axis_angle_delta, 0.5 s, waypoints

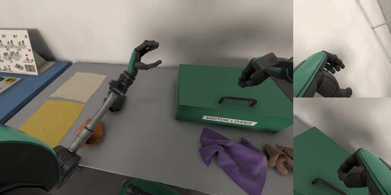R 509 -177 217, 21 3 -98, 97 13 21, 0, tips 14 48 122, 18 56 126, 4 52 125, -13 52 121, -28 54 109. L 549 135 270, 32 -92 21, -57 -37 -73, 52, tips 15 -13 124, 21 -80 125, 4 -80 125, -12 -80 121, -28 -83 109. Base. Head 19 40. Camera 141 28 480, 63 25 -74, 32 -95 -5

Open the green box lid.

right position: -1.1 -0.3 -2.1; rotation: 0.16 -0.99 -0.01 2.8; gripper: 1.8; thumb: 0.1 -1.9 0.2; index: 0.3 0.8 0.1; middle: -0.1 1.2 0.1; ring: 0.0 1.2 0.0; little: 0.0 1.2 0.0
left position: 0.0 0.0 0.0; rotation: 0.57 0.75 -0.33 0.1; gripper: 5.2; thumb: 0.0 -0.1 0.0; index: 0.0 0.0 0.0; middle: 0.0 0.0 0.0; ring: 0.0 0.0 0.0; little: 0.0 0.1 0.0
